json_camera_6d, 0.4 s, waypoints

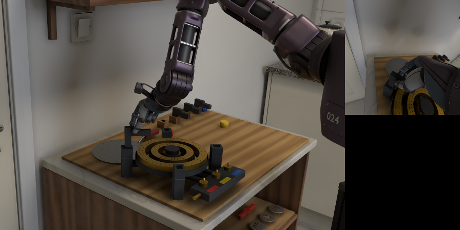R -100 37 1236, -44 86 25, -20 -37 91, 9, tips 14 28 105, 20 50 105, 3 48 105, -9 36 47, -18 35 43. Base. Camera 613, 5 -94 -34
{"arm": {"position": [-0.100, 0.037, 1.236], "rotation": [-0.875, -0.351, -0.334, -0.199, -0.369, 0.908], "gripper": 0.009, "thumb": [0.014, 0.028, 0.105], "index": [0.020, 0.050, 0.105], "middle": [0.003, 0.048, 0.105], "ring": [-0.009, 0.036, 0.047], "little": [-0.018, 0.035, 0.043]}, "base": [0.000, 0.000, 0.000]}

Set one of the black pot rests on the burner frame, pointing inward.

{"arm": {"position": [-0.100, 0.042, 1.238], "rotation": [-0.875, -0.350, -0.335, -0.200, -0.370, 0.907], "gripper": 0.000, "thumb": [0.013, 0.048, 0.097], "index": [0.019, 0.042, 0.102], "middle": [0.004, 0.037, 0.098], "ring": [-0.009, 0.035, 0.047], "little": [-0.018, 0.035, 0.042]}, "base": [0.000, 0.000, 0.000]}
